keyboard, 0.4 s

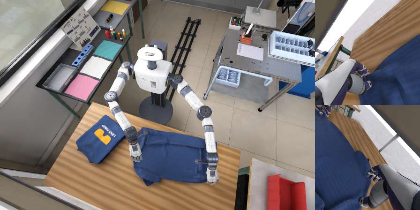R -146 1226 249, 0 100 0, 26 0 -97, 62, tips 15 8 124, 21 86 125, 4 86 125, -13 85 122, -28 88 109. L 370 1311 86, 11 99 -5, -1 5 100, 2, tips 16 -42 122, 21 -59 125, 4 -59 124, -12 -56 122, -27 -57 109. Base. Camera 1333, -1 88 48, 100 1 0

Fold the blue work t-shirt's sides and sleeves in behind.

L> d3 r16 w7 k8 q1 x2 thumb 0 -1 -1
